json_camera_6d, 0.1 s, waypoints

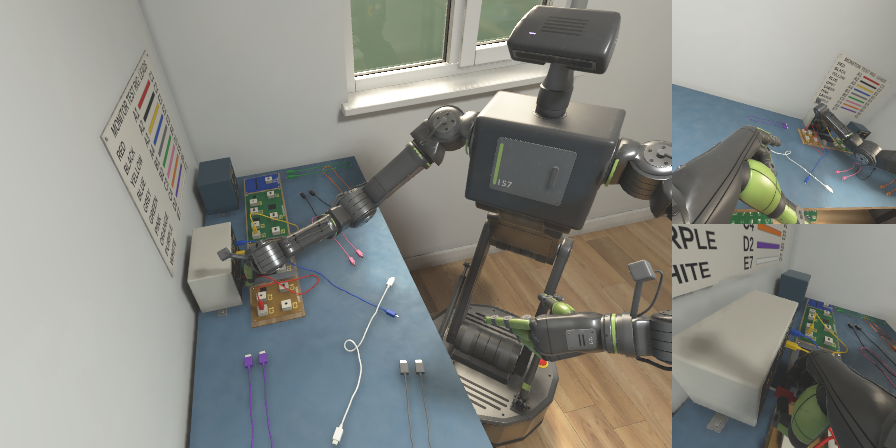R -252 157 1145, -33 76 57, -17 -64 75, 1, tips 17 35 107, 19 57 109, 6 45 63, -10 43 56, -22 42 51. L 322 152 725, -27 -12 95, 93 -30 23, 72, tips 15 12 123, 15 -106 124, 6 -43 75, -10 -40 66, -22 -39 60. Base. Camera 898, -9 -76 -65
{"right": {"position": [-0.252, 0.157, 1.145], "rotation": [-0.930, -0.152, -0.335, -0.166, -0.637, 0.753], "gripper": 0.001, "thumb": [0.017, 0.035, 0.107], "index": [0.019, 0.057, 0.109], "middle": [0.006, 0.045, 0.063], "ring": [-0.010, 0.043, 0.056], "little": [-0.022, 0.042, 0.051]}, "left": {"position": [0.322, 0.152, 0.725], "rotation": [-0.255, -0.948, -0.192, 0.927, -0.296, 0.230], "gripper": 0.072, "thumb": [0.015, 0.012, 0.123], "index": [0.015, -0.106, 0.124], "middle": [0.006, -0.043, 0.075], "ring": [-0.010, -0.040, 0.066], "little": [-0.022, -0.039, 0.060]}, "base": [0.000, 0.000, 0.000]}

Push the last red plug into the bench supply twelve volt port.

{"right": {"position": [-0.253, 0.158, 1.145], "rotation": [-0.928, -0.159, -0.336, -0.164, -0.636, 0.754], "gripper": 0.001, "thumb": [0.019, 0.042, 0.103], "index": [0.019, 0.049, 0.104], "middle": [0.006, 0.044, 0.063], "ring": [-0.010, 0.042, 0.056], "little": [-0.022, 0.041, 0.051]}, "left": {"position": [0.322, 0.152, 0.725], "rotation": [-0.254, -0.948, -0.192, 0.927, -0.295, 0.230], "gripper": 0.072, "thumb": [0.015, 0.012, 0.123], "index": [0.016, -0.106, 0.124], "middle": [0.006, -0.043, 0.075], "ring": [-0.010, -0.040, 0.067], "little": [-0.021, -0.040, 0.060]}, "base": [0.000, 0.000, 0.001]}
